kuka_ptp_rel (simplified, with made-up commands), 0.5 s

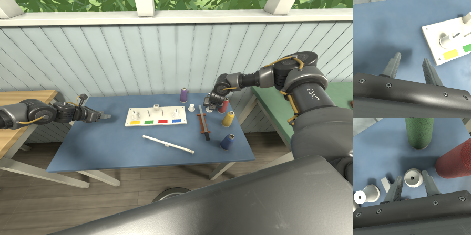R joints 91 40 -123 93 -51 -30 -13, 616 -386 40, 44 -22 -87, -45 -90 0, 45. L joints 91 46 -121 87 -19 2 -88, 665 287 93, 48 -43 -76, -66 -75 0, 50. Torso joints 710. Base. Head -14 52. Camera 124 -19 639, 60 -15 -79, -25 -97 0

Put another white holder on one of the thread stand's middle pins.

R: PTP_REL {A1 0.36, A2 -0.04, A3 0.19, A4 0.17, A5 -0.53, A6 0.20, A7 0.25}
R: GRIP(16.1)
L: PTP_REL {A1 -0.02, A2 -0.06, A3 0.00, A4 -0.07, A5 -0.01, A6 0.02, A7 0.02}
